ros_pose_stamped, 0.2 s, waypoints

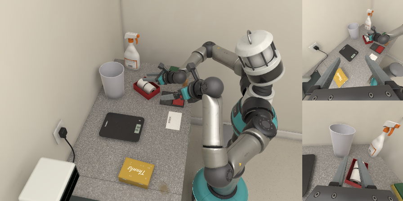R 544 -229 173, 82 -35 -45, -34 -93 11, 31. L 367 126 427, 57 -46 -68, -68 -73 -9, 80. Camera 314 850 1152, 13 -67 -73, -98 -19 1
right_pose: {position: {x: 0.5444, y: -0.2294, z: 0.1729}, orientation: {x: 0.842, y: -0.121, z: 0.507, w: 0.137}}
right_gripper: {position: 0.0306}
left_pose: {position: {x: 0.3669, y: 0.1259, z: 0.4270}, orientation: {x: 0.846, y: -0.354, z: 0.384, w: 0.109}}
left_gripper: {position: 0.0800}

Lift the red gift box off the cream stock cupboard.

right_pose: {position: {x: 0.5495, y: -0.2306, z: 0.1360}, orientation: {x: 0.831, y: -0.189, z: 0.501, w: 0.149}}
right_gripper: {position: 0.0276}
left_pose: {position: {x: 0.3671, y: 0.1259, z: 0.4272}, orientation: {x: 0.846, y: -0.354, z: 0.384, w: 0.109}}
